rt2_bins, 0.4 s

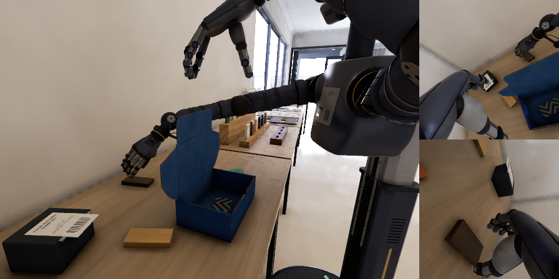R 767 25 910, 55 -1 -84, 7 100 4, 72, tips 15 3 125, 21 90 126, 4 90 126, -13 91 122, -28 92 108. L 446 265 1247, 0 0 -100, -99 12 0, 96, tips 15 12 123, 21 -106 124, 4 -106 125, -13 -107 122, -28 -104 102. Base. Camera 414 722 1228, 11 -96 -26, -99 -12 0

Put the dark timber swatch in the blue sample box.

0 129 128 107 128 128 128 64 128 128 128 128 128 128 128 128 128 128 128 128 128 128 128 128 128 128 128 128 128 0 128 128 128 128 128 128 128 128 128 128 128 128 128 128 128 128 128 128
